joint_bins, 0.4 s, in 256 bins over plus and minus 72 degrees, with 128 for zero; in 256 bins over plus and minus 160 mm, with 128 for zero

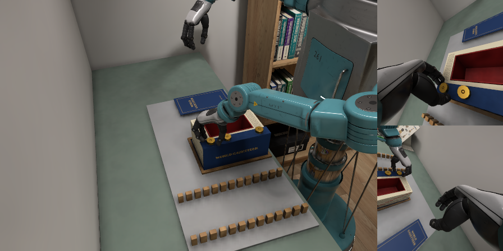R joints 101 64 -77 116 82 -72 30, 479 -241 312, 0 0 -100, 91 41 0, 35, tips 15 22 124, 24 72 126, 6 72 125. L joints 90 31 -99 94 69 -45 27, 533 54 128, 0 0 -100, -71 70 0, 36, tips 15 -21 124, 23 -72 126, 6 -71 125. Torso joints 359. Base. Camera 756 698 748, -18 -75 -64, -96 28 -5

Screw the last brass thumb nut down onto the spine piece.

128 128 128 128 128 128 128 93 128 128 128 128 128 128 128 128 128 125 118 131 136 93 86 209 94 128 128 128 128 128 128 128 128 128 128 128 128 128
